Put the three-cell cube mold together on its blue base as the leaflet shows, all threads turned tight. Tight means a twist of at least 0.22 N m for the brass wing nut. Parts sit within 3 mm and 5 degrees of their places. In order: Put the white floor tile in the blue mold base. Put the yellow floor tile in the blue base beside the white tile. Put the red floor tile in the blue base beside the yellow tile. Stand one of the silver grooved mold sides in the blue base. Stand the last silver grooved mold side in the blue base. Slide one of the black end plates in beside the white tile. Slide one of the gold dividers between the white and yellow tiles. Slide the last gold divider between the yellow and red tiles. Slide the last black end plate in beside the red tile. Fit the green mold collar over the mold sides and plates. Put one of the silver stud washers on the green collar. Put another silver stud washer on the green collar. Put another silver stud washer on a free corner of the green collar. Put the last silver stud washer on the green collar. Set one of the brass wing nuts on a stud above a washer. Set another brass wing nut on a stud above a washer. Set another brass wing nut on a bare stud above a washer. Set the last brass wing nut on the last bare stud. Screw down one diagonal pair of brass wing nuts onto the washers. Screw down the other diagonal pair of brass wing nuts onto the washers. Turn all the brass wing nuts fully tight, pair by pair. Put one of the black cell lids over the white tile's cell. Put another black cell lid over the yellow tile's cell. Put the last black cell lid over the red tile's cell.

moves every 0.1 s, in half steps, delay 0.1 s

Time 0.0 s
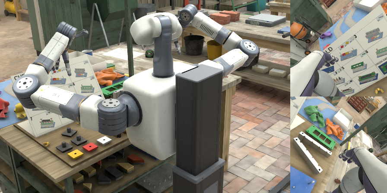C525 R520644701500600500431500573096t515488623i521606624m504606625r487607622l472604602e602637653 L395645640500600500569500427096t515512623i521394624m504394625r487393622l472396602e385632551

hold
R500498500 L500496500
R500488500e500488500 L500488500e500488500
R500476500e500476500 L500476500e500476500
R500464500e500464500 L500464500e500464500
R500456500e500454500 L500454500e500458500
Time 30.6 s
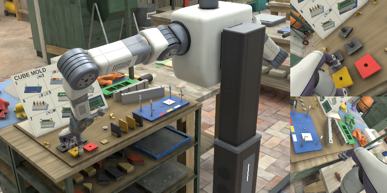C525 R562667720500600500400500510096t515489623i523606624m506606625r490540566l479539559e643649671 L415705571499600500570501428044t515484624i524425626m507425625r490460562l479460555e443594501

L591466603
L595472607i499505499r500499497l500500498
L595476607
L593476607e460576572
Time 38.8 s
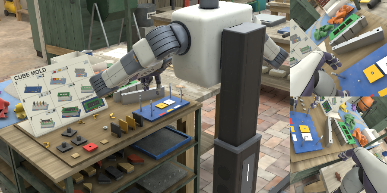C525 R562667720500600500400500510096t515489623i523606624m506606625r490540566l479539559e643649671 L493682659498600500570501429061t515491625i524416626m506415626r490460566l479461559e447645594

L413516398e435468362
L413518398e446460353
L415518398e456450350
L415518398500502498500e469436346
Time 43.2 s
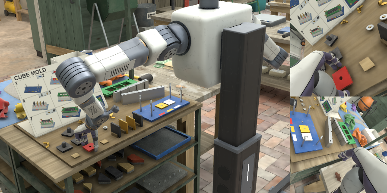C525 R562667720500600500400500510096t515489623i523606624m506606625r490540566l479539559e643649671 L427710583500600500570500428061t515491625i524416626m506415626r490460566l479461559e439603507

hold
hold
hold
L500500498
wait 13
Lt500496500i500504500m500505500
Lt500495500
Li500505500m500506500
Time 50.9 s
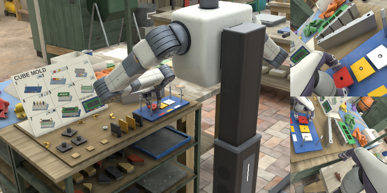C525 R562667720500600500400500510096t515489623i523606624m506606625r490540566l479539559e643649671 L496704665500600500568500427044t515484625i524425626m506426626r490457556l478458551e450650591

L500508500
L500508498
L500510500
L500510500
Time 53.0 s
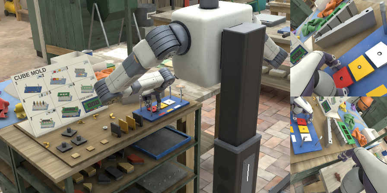C525 R561667720500600500401500512086t515497624i523597626m506599625r490540566l479539559e643649671 L496708665500600500568500426045t515485625i524425626m506426626r490457556l478458551e451651590

R399524503500522500500t500513500i501489500m500488500e441526538 L500496500t500504500i500496500m500496500
R379534503500526500500t500514500i500488500m500488500e418540535 L500478500t500508500i500489500m500489500r500501502l500501501
R373536502502526500500t500514500i500488500m501488500e402546529 L498452500t500505500i500492500m500491500r500501504l501502503
R371534502502526500500i500489500m501488500e391548522 L494416495500502500500t500502500m500495500l501502506
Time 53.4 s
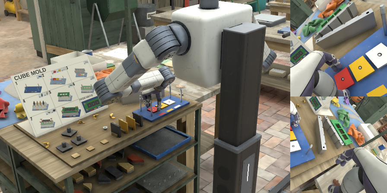C525 R541672721501600499403501526052t515515624i524581625m506584625r490540566l479539559e632653678 L496705665500600500568500426058t515491625i524418626m506418626r490458557l478459552e451651591

R371536500502526502500t500502500i500495500m500495500 L491392487500508500500r500501506e465458508
R371536500500528502500t500501500i500496500m500495500 L475380471500518500500t500499500e443442488
R371536502500528500500t500502500 L457388453498530500500r500501505l500500502e426430456
R371536502502528500500t501512498i499494499m500494499r500501498l500500498 L437404433498544500500r500500502l500500502e414422408
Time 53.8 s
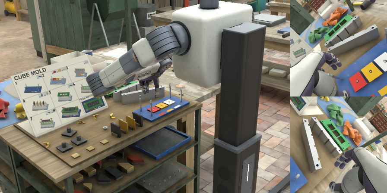C525 R516679721500600499410500543039t515520625i524573625m506575625r490540566l479539559e610662682 L493684661500600500562501421061t515491625i524415626m506416626r490459563l479460557e444643591

R371536500502526500500t500504499i500498499m500498499r500501500l500499500 L426420419500552500500r500500502e412412368
R373536498502526500500t500498500i500501500m500499500l500500501 L422432409500556500500e423402337
R373534500502526500500r500500501 L422436409498558500500l500501501e443392321
R375536500502526500500e388488492 L420438409498560500500
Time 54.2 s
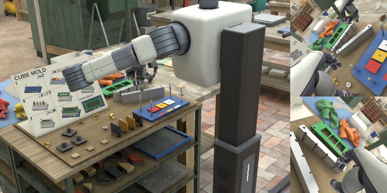C525 R490686722500600500419501559032t515524624i524571625m506572625r490541566l479539559e585666680 L478668645499600500530500405061t515491625i524415626m506416626r490460566l478460559e427626568

R383534501500524502500e406472512 L419440411498558498500
R409528502500520502500t500499500e431466521 L423440413500556498500
R436520501502516500500e452470519 L426442419500552498500
R468512500e475482511 L443460437502540498500
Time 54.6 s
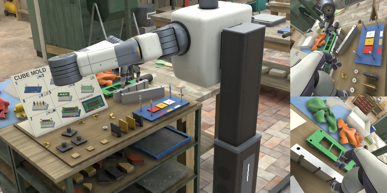C525 R469692722500600500429500570035t515522624i524572625m506572625r490541566l479539560e566661681 L463656627499600500490500400061t515491625i524415626m506416626r490460566l478461560e426605531

L460482459500528498500
L478496479500516498500
hold
hold
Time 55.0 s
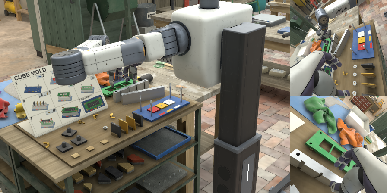C525 R466693722500600501431500572035t515522624i524572625m506572625r490541566l479539560e562659683 L456652619500600501473501404061t515491625i524415626m506416626r490460566l478461560e432598516

R500500500
hold
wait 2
L500502500
hold
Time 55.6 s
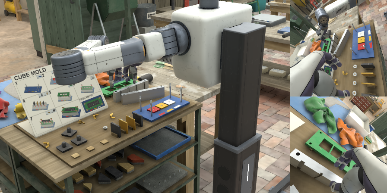C525 R466693722500600501431500572035t515522624i524572625m506572625r490541566l479539560e562659683 L455652619500600500473501404061t515491625i524415626m506416626r490460566l478461560e432598516

hold
L500502500
hold
hold
R498514500498502502500
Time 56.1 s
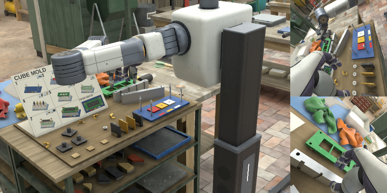C525 R466693722500600501431500572035t515522624i524572625m506572625r490541566l479539560e562659683 L455653619500600500473500404061t515491625i524415626m506416626r490460566l478461560e432598516

R498526498
R498538498
R498542498
R500542498
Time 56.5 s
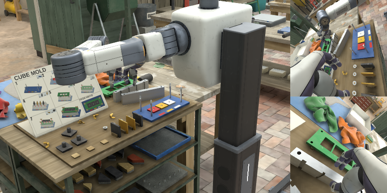C525 R466697722500600500431500572035t515522624i524572625m506572625r490541566l479539560e562660681 L455653619500600500473500404061t515491625i524415626m506416626r490460566l478461560e432598516

R500534500
R500518500
R500508500
hold
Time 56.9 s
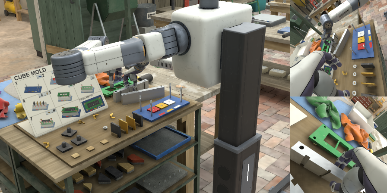C525 R466704722500600499431500573035t515522624i524572625m506572625r490541566l479539560e562661680 L455653619500600500473500404061t515491625i524415626m506416626r490460566l478461560e432598516

R500500500
hold
Rt500504500i500495500m500495500
hold
Rt500504500i500495500m500495500
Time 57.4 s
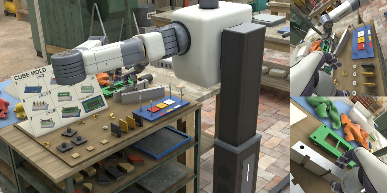C525 R466704722500600500431500573031t515523624i524569625m506569625r490541566l479539560e562661680 L455653619500600500473500404061t515491625i524415626m506416626r490460566l478461560e432598516

Rt500504500i500495500m500495500
Ri500495500m500495500
Rt500503500i500495500m500495500
Rt500504500i500499500m500500499
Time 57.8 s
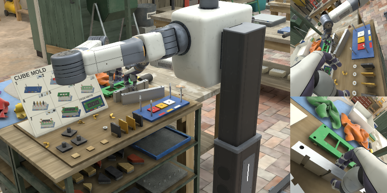C525 R466704722500600500431500573021t515527624i524563626m507564626r490541566l479539560e562661680 L455653619500600500473500404061t515491625i524415626m506416626r490460566l478461560e432598516

Rt500505499i500497499m500497499
Rt501517495i499492497m499492497r500500497l500500498
Rt503527490i498486495m499486494l501500497
Rt503529488i497485494m499486493r500500497
Rt503530488i497485495m499485494r500500497l501501497
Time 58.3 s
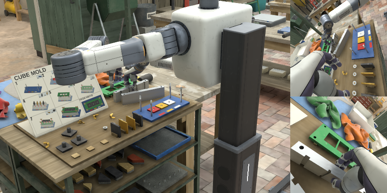C525 R466704721500600499431500573017t515529624i524562625m506562625r490541564l479539558e562661680 L456653619500600500473500404061t515491625i524415626m506416626r490460566l478461560e432598516

Rr500500497
Rr500500497l500500498
R500492502r500500497l500500498
R500476502
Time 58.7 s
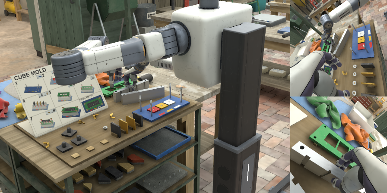C525 R466704721500600500431500572017t515529624i523562625m505562625r490540560l479540555e562661680 L456653619500600500473501404061t515491625i524415626m506416626r490460566l478461560e432598516

R502450498r500501497l500501498e506488521
R505422491e512478536
R519404474e521484532 L502498496500500502500
R535406456m500485493r499501499l500501498e528498517
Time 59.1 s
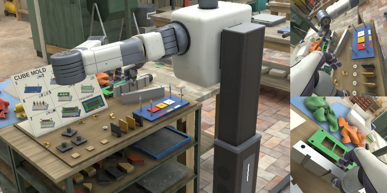C525 R467694721500600500431500573017t515530624i523562625m505562626r490541557l479541553e564659683 L455653620500600500473500404061t515491625i524415626m506416626r490460566l478461560e432598516

R551422437e538512502
R562444426e547518493
R570458417r500501499e552522486
R572464415e550522483
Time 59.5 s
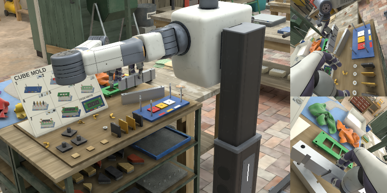C525 R477681708499600500431500573017t515530624i523562625m506562626r490542556l478542551e571661684 L455653620500600500473500404061t515491625i524415626m506416626r490460566l478461560e432599516

R572466413e546522481
R570468415e542520481
R567468419e536516482
R563470424e532514481
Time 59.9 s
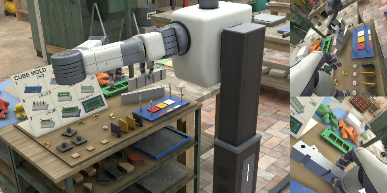C525 R491675692499600500431499573017t515530624i523562625m506562626r490543556l478542551e581665681 L455653619500600500473500404061t515491625i524415626m506416626r490460566l478461560e432598516

R549486441e526512483
R530508463e524510485
R514516483e517508490
R505510492e509504495
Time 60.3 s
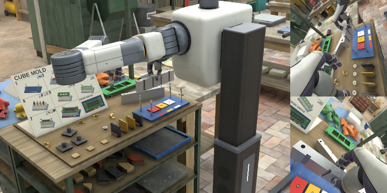C525 R500675681499600500431500573017t515530624i523562625m506562626r490543556l478542551e587667677 L455653619500600500473500404061t515491625i524415626m506416626r490460566l478461560e432598516

Re500502500
hold
hold
R500494500
hold
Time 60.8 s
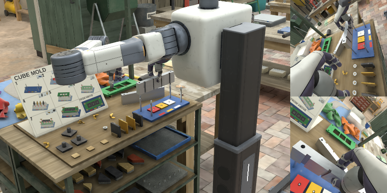C525 R500676681500600500431500572017t515530624i523562625m506562626r490543556l478542551e589668676 L455653619500600500473500404061t515491625i524415626m506416626r490460566l478461560e432598516

R498496500502498498500t502529488
R496496498504494498500
R498498498506494501500
R500502500
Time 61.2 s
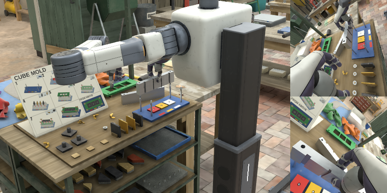C525 R499676681500600501430500571017t515530624i523562625m506562626r490543556l478542551e588668677 L455653620499600500473500404061t515491625i524415626m506416626r490460566l478461560e432598516

R500506500
R500508498
R500508498
R502508498
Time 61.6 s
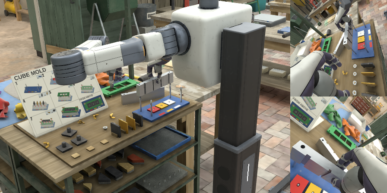C525 R499678681500600502429498570017t515530624i523562625m506562626r490543556l478542551e590668676 L455653620499600500473500404061t515491625i524415626m506416626r490460566l478461560e432598516

R502508500
R502506500
R502508500
R502510500
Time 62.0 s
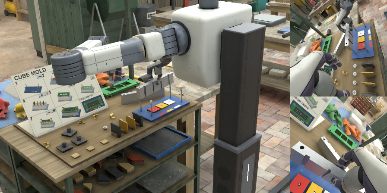C525 R499680681500600502429498570017t515530624i523562625m506562626r490543556l478542551e591668676 L455653619499600500473500404061t515491625i524415626m506416626r490460566l478461560e432598516

R502512502
R502510502
R500506500
R500506498
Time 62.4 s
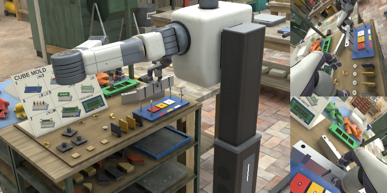C525 R499683681500600502429498570017t515530624i523562625m506562626r490543556l478542551e592669675 L455653620499600500473500404061t515491625i524415626m506416626r490460566l478461560e432598516

R500506498
R500506498
R500506500
R500506500
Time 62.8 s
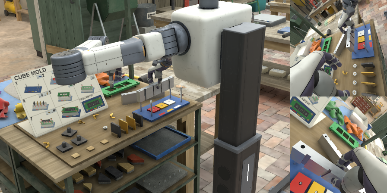C525 R499685681500600502429498570017t515530624i523562625m506562626r490543556l478542551e593669674 L455653619500600500473500404061t515491625i524415626m506416626r490460566l478461560e432598516

R500508498
R500508498
R500508500
R500506500t501529488m500485492
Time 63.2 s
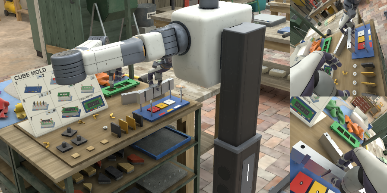C525 R499688681500600502429498570017t515530624i523562625m506562626r490543556l478542551e594669674 L455653619499600500473500404061t515491625i524415626m506416626r490460566l478461560e432598516

R500506500
R500506498
R500508498
R500508500
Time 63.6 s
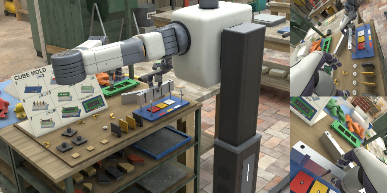C525 R499690681500600502429498570017t515530624i523562625m507562625r490543556l478542551e595670673 L455653619499600500473500404061t515491625i524415626m506416626r490460566l478461560e432598516

R500506500
R500506500
R500508498
R500508498
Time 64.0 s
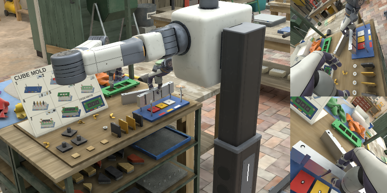C525 R499692681500600502429498570017t515530624i523562625m508562625r490543556l478542551e596670672 L455653619499600500473500404061t515491625i524415626m506416626r490460566l478461560e432598516

R500506500
R500506500
R500508500
R500508498
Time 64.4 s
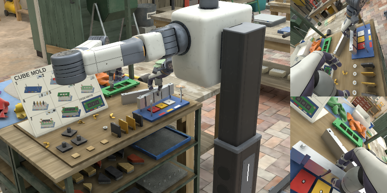C525 R499695681500600502429498570017t515530624i523562625m508562625r490543556l478542551e597670672 L455653619499600500473500404061t515491625i524415626m506416626r490460566l478461560e432598516

R500508498
R500506500
R500506500
R500506500
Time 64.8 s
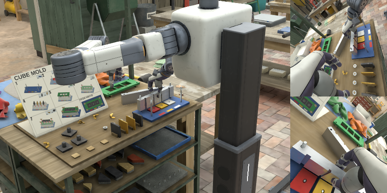C525 R499697681500600502429498570017t515530624i523562625m508562625r490543556l478542551e598670671 L455653620499600500473500404061t515491625i524415626m506416626r490460566l478461560e432598516

R500508498
R500508498e504498504
R500506498
hold
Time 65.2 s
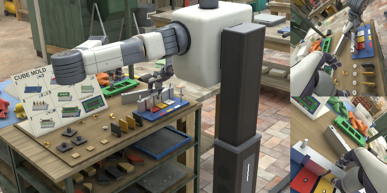C525 R499700681500600503429498571017t515530624i523562625m508562625r490543556l478542551e598670671 L455653619499600500473500404061t515491625i524415626m506416626r490460566l478461560e432598516

hold
R500502500t501522492i499489496m498488495
Rt500508498i500496499m499496498
R502500500t500499500i500501500m500501500
Rt500497500i500503500m501503500
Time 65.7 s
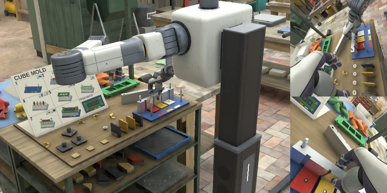C525 R499700681499600503429498570018t515529624i523562625m507562625r490543556l478542551e599670671 L456652619499600500473500404061t515491625i524415626m506416626r490460566l478461560e432598516

Rt500496500i499505500m501505500
Rt500492500i500510500m500511500r500500503l500498504
Rt500494500i500508500m499508500r500499504l500499503
Rt500497500i501504500r500498507l501498505
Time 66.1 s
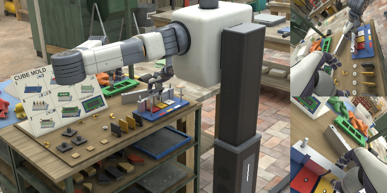C525 R499700681500600503429498570029t515524624i523568626m508568625r490543557l478541551e599670671 L455653619499600500473500404061t515491625i524415626m506416626r490460566l478461560e432598516

Rm499500500r500499504
Rr500501503l500500502
Rr500500502l500500502
Rr500500502
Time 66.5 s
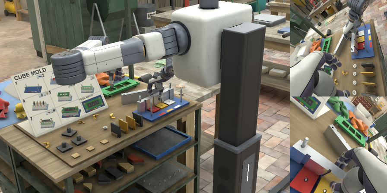C525 R500700681500600503429498570036t515521624i524572626m506572625r490542563l478540556e599670671 L455653619499600500473500404061t515491625i524415626m506416626r490460566l478461560e432598516

R500496500l501499502
R500476500r500500502l500500502
R496454504500502500500r500499501
R479446528498514500500r500499501l500500501
R457454558498528500500
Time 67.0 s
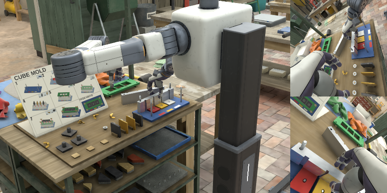C525 R499696681500600503429498571036t515521624i524572626m506572625r490541566l478539559e597670672 L456653619499600500473500404061t515491625i524415626m506416626r490460566l478461560e432598516

R438480588498540500500
R429504599498546500500e404490510
R440514586498540500500
R457510562500530500500
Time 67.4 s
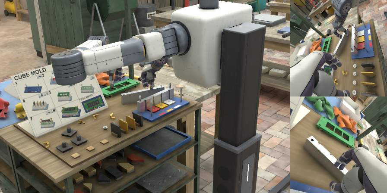C525 R489691696500600501448500586036t515521624i524572626m506572625r490540566l478539560e581669674 L455653619499600500473500404061t515491625i524415626m506416626r490460566l478461560e432598516

R478506532500516500500
R492502513
hold
hold
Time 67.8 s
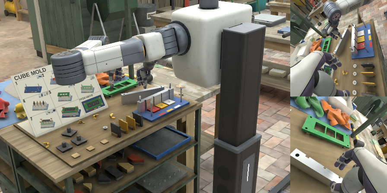C525 R483692704500600500461500592036t515521624i524572626m506572625r490540566l478539560e573667674 L455653619499600500473500404061t515491625i524415626m506416626r490460566l478461560e432598516

hold
R498514498
R496528498
R498540498500502500500
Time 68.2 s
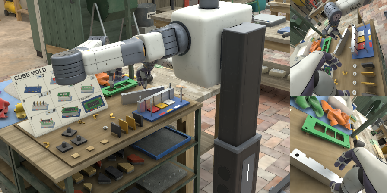C525 R483694704500600500461500592036t515521624i524572626m506572625r490540566l478539560e573668674 L455653619499600500473500404061t515491625i524415626m506416626r490460566l478461560e432598516

R498544500
R500542500
R500534500
R500520500
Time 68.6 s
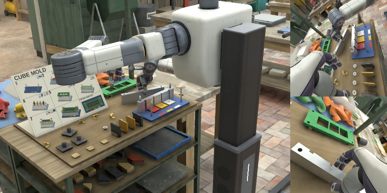C525 R482702704500600500461500592036t515521624i524572626m506572625r490540566l478539560e574669672 L455653619499600500473500404061t515491625i524415626m506416626r490460566l478461560e432598516

hold
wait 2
Rt500505500i500495500m500495500
hold
Ri500494500m500495500
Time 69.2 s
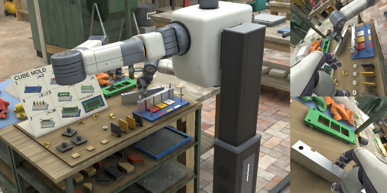C525 R482704704500600500461500592034t515522624i524571626m506571626r490540566l478539560e574669671 L455653619499600500473500404061t515491625i524415626m506416626r490460566l478461560e432598516

Rt500504500i500494500m500495500
Rt500504500i500494500m500495500
Rt500504500i500497500m500494500
Rt500504500i500500499m500500499
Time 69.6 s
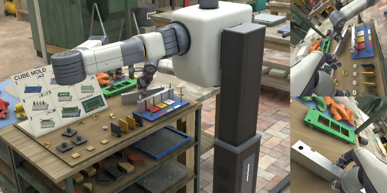C525 R482704704500600500461500592022t515528624i524564626m506565626r490540566l478539560e574669671 L455653619499600500473500404061t515491625i524415626m506416626r490460566l478461560e432598516

Rt500505499i499495499m500497499
Rt501516495i498489497m500491496r500500498l501501498
Rt503526490i498483495m499485494r500500497
Rt503528488i498482493m499484492r500500497l501500497
Rt503529488m499484493r500500497l500500497
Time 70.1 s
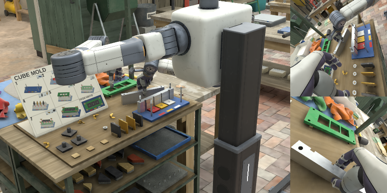C525 R482704704500600500461500592017t515530624i524562626m506563625r490540563l479540557e574669671 L455653619499600500473500404061t515491625i524415626m506416626r490460566l478461560e432598516

Ri497483494r500500497
Rr500500497l500500498
R500490500r500500497l501501498
R500476500
R500450500r500501497l500501498e496492516
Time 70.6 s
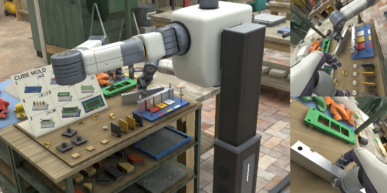C525 R483704704501600500461500592017t515530624i524562626m507563625r490540560l479540554e574669671 L455653619499600500473500404061t515491625i524415626m506416626r490460566l478461560e432598516

R500422498e490486521
R507398491502496502500
R519392476500492500500t504530488r499501499l500501498
R533404457500488500500
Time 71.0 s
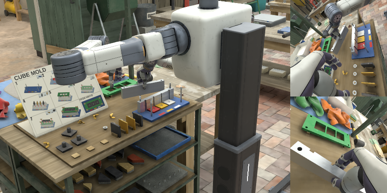C525 R483692704500600500461500592017t515530624i524562626m507562626r490541557l479541552e573667674 L455653620500600500473500404061t515491625i524415626m506416626r490460566l478461560e432598516

R549424439500484500500
R563448424500478500500r500502499
R570466417500476500500e557512494
R570478413500476498500e561512495
